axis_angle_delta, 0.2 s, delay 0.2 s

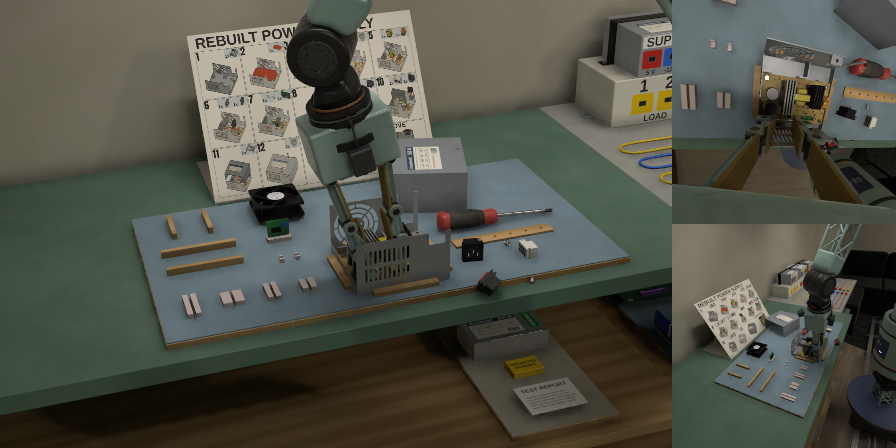R 559 187 60, -11 -20 -97, -45 -86 23, 31. Base. Camera -385 1157 816, 65 -61 -46, -69 -72 -3

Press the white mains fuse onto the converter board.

position: 0.0 0.0 -0.2; gripper: 4.6
